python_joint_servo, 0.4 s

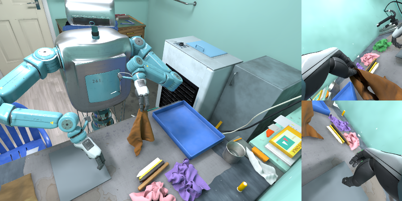R joints 82 55 -94 118 44 -55 55, 489 -185 89, 0 0 -100, 93 37 0, 50, tips 15 14 125, 21 79 125, 4 79 126. L joints 65 28 -58 144 20 -112 66, 433 82 255, 34 -6 -94, -93 14 -34, 0, tips 13 -41 124, 22 -51 126, 4 -53 124. Torso joints 297. Base. Camera 945 -253 814, -62 46 -64, 53 84 9
right.servo_j([1.433, 0.965, -1.637, 2.059, 0.773, -0.951, 0.954])
right.gripper.move(0.050)
right.move_thumb(0.015, 0.014, 0.125)
right.move_index(0.021, 0.079, 0.125)
right.move_middle(0.004, 0.079, 0.126)
left.servo_j([1.137, 0.490, -1.011, 2.510, 0.352, -1.950, 1.153])
left.gripper.move(0.000)
left.move_thumb(0.013, -0.041, 0.124)
left.move_index(0.022, -0.051, 0.126)
left.move_middle(0.004, -0.053, 0.124)
torso.move(0.297)
base.move(0.000, 0.000, 0.000)

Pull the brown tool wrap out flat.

right.move_middle(0.004, 0.079, 0.125)
left.move_thumb(0.019, -0.068, 0.112)
left.move_index(0.018, -0.030, 0.116)
left.move_middle(0.005, -0.049, 0.121)
